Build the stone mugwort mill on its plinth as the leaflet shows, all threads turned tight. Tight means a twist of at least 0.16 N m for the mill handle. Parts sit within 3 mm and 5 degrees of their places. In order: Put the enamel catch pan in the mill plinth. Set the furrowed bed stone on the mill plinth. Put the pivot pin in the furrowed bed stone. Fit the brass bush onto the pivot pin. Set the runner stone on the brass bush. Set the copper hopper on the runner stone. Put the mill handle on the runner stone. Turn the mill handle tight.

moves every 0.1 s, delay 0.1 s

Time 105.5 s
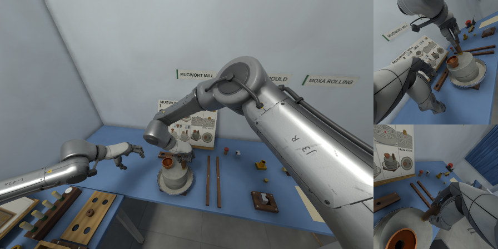C536 R493629349501600500600499499018t516532633i526569635m506565634r489545563e528529316 L431628346519597517428525435076t511495634i526403635m507404636r489456571e346574257

R502499499500553500500t501520494m501493497r500501498
R502499499500554501500t501519494i498490497m500494497
R502499499501554501500t501517495i498491497m500494498r500501499
R502499499500553500500t501516495i498492497m500495498r500501499
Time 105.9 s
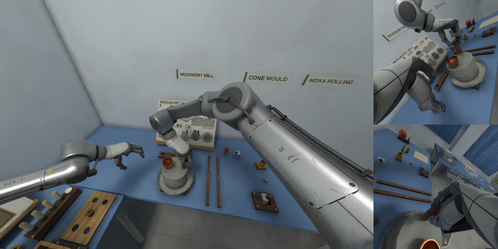C536 R493629349501600500569500428019t515532634i526569635m506566634r489546561e532542319 L431628346519597517428525435076t511495634i526403635m507404636r489456571e346574257

R502499499500553500500t501515495e526520507
R503499498500554500500t501516496
R503499498500554501500t501519494i499491497m500494497
R503499499500553501500t501522493i499489497m500492497e546498504
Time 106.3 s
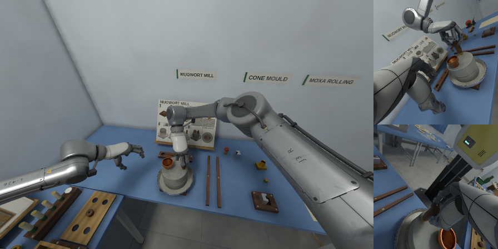C536 R493629349501600500497500400020t515531634i525569635m506565634r489546560e547547322 L431628346519597517428525435076t511495634i526403635m507404636r489456571e346574257

R503499499500553501500t501523492
R502499498500554501500t501523493
R502499498500554501500t501522493
R503499498500554501500t501521493i498490497m500493497
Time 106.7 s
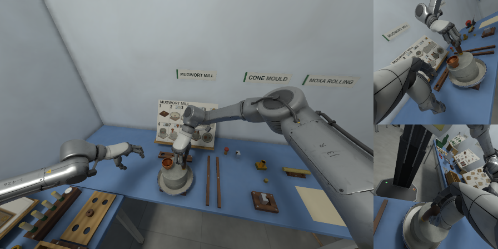C536 R492629349501600499433500426019t516532634i526568635m507566635r489546560e563544322 L431628346519597517428525435076t511495634i526403635m507404636r489456571e345574256

R502499497501554501500t501519494i498491497
R501499497501554500500t501517494m500494497
R501499497500554500500t501516495i498492497m500494498
R501499497500553501500t501516495m500495498
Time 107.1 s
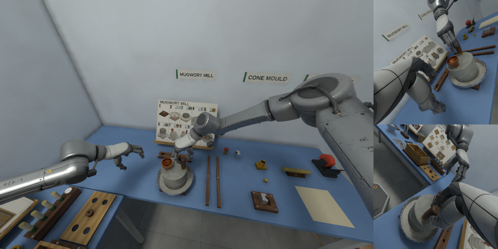C536 R492629349501600499400501496019t516532634i526568635m507566634r489546560e580535318 L431628346519597517428525435076t511495634i526403635m507404636r489456571e345574257

R500499497501553501500t501520494i498490497m500493498
R500500497501554500500t502522493i498489497m499492497
R500500498500554500500t502523492e443460493
R500499499501553500500t502523492e450477495
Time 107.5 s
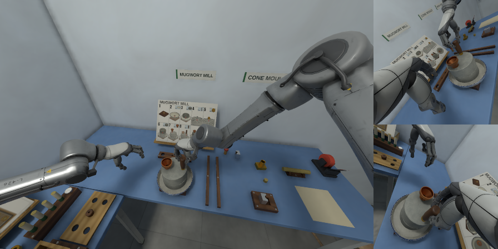C536 R492629350498600499434500576019t515532634i526568635m506565634r489546560e565512314 L431628346519597517428525435076t511495634i526403635m507404636r489456571e345574257

R501500499501554499500t502522493e462495500
R501500499501554498500t502522493i498491497m501495498e475513507
R502500498500554498500t501521493e473517507
R501500498500553498500t501520493i498492497m500496498
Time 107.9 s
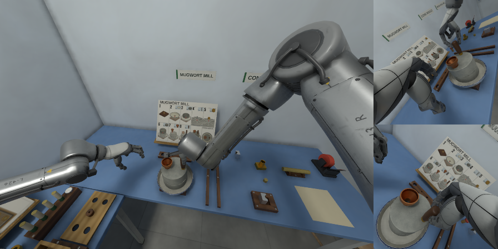C535 R492629350498600500499500600019t515531634i525568635m506565634r489546560e556513315 L431628347519597517428525435076t511495634i526403635m507404636r489456571e345574257

R500500498501553499500t501519494e468522506
R500500498501552499500t501519495i499493498m500496499e481536511
R501500498500545499500t501522493i499491497m500495498
R501500498500535499500t502523492i499489496m500493497
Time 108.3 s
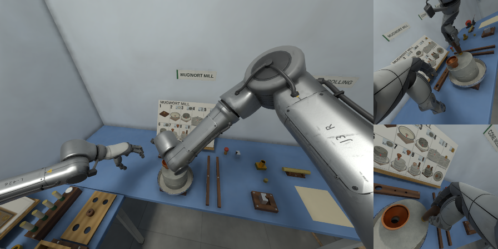C535 R493629350499600500574501568019t515532634i525568635m506565634r489546560e544524318 L431628347519597517428525435076t511495634i526403635m507404636r489456571e345574257

R500500499500520499500t501522493i498489497
R500499499t501522493i498490497m500494498
Rt501522493
Rt501521493
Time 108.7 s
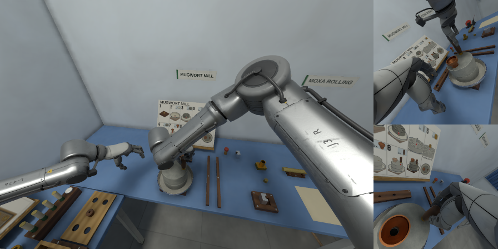C535 R493629349500600500584500554019t516532634i526569635m506566634r489546560e541526318 L431628346519597517428525435076t511495634i526403635m507404636r489456571e345574257

Rt501516495i499492497m500495498
R501500499500499500500t500505498i500497499m500498499
R501500499500498500500t500499500i500501500m500501500
R501499499500496500500
R501499499500494500500i500501500m500501500
